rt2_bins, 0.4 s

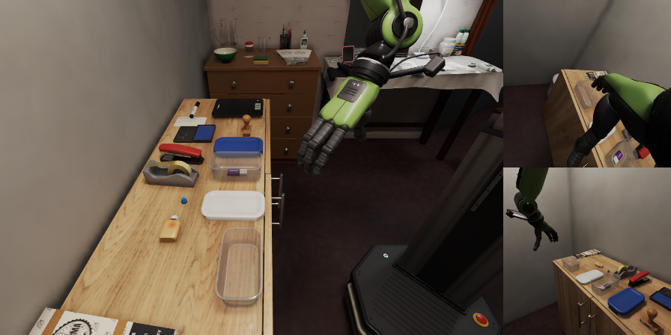R 417 -280 1032, 2 1 -100, 100 -3 2, 96, tips 15 -32 110, 21 123 113, 4 124 114, -13 125 110. Camera 795 -100 1327, -51 -58 -64, -74 67 -3

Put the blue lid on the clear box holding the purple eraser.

0 121 65 116 135 103 59 0 128 132 130 128 125 130 128 125 130 128 125 130
